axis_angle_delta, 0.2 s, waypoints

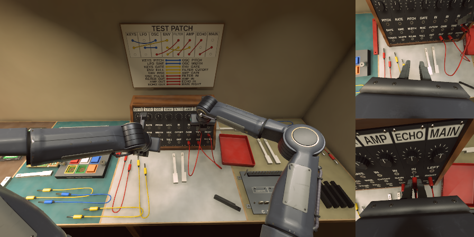R 638 -116 153, 38 0 -92, 1 -100 0, 12. L 469 108 216, 52 -8 -85, -16 -99 0, 24. Base. Head 0 42. Camera 57 0 745, 74 0 -67, 0 -100 0

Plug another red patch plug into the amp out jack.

right position: 1.5 0.0 -1.0; rotation: -0.04 -1.00 -0.08 0.4; gripper: 0.0
left position: 0.0 0.1 0.1
base: -0.1 0.0 0.0
head: -0.1 0.0
